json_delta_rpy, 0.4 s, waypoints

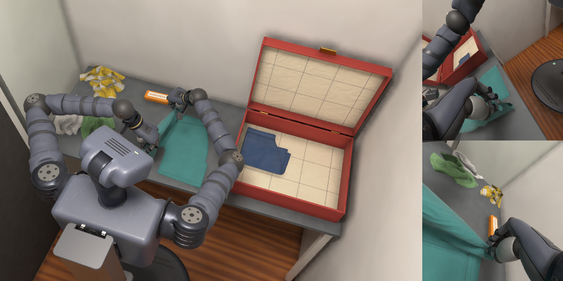R 669 41 90, 21 6 -98, 27 96 11, 0, tips 15 37 125, 22 52 126, 1 51 127, -13 47 122, -28 49 109. L 389 60 158, 0 16 -99, -8 98 16, 0, tips 14 -43 124, 26 -51 125, 5 -55 126, -13 -47 122, -28 -48 109. Base. Camera -348 -343 1484, 54 11 -83, 30 -95 7

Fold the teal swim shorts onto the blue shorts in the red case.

{"right": {"position": {"x": 0.0, "y": -29.6, "z": -0.3}, "rotation": {"roll": 1.5, "pitch": 0.4, "yaw": 1.9}, "thumb": {"thumb_x": 4.1, "thumb_y": 35.3, "thumb_z": -17.4}, "index": {"index_x": -2.9, "index_y": -19.9, "index_z": -8.8}, "middle": {"middle_x": 3.3, "middle_y": -12.1, "middle_z": -6.4}, "ring": {"ring_x": 0.0, "ring_y": -0.1, "ring_z": 0.0}, "little": {"little_x": 0.2, "little_y": -0.1, "little_z": -0.1}}, "left": {"position": {"x": -1.5, "y": -55.6, "z": -2.4}, "rotation": {"roll": 2.0, "pitch": 0.0, "yaw": 0.0}, "thumb": {"thumb_x": 5.2, "thumb_y": -30.8, "thumb_z": -16.4}, "index": {"index_x": -6.3, "index_y": 14.8, "index_z": -6.7}, "middle": {"middle_x": 0.3, "middle_y": 12.2, "middle_z": -6.0}, "ring": {"ring_x": 0.3, "ring_y": -0.2, "ring_z": -0.6}, "little": {"little_x": 0.5, "little_y": -0.8, "little_z": -0.1}}}
